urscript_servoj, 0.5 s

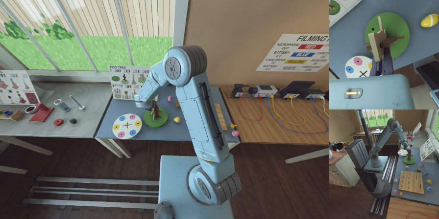R joints -28 38 20 114 -87 46 -66, 495 282 178, 47 -16 -87, -33 -94 0, 5. Torso joints 576. Base. Head 2 53. Camera 14 187 775, 61 2 -80, 4 -100 0
servoj([-0.4822, 0.6714, 0.3458, 1.9893, -1.5145, 0.8042, -1.1595])
rq_move(237)
set_torso([0.576])
set_base([0.000, 0.000, 0.0000])
set_head([0.0354, 0.9200])

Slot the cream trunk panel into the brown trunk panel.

servoj([-0.4904, 0.6863, 0.3404, 1.9808, -1.5217, 0.8074, -1.1529])
rq_move(253)
set_head([0.0343, 0.9199])
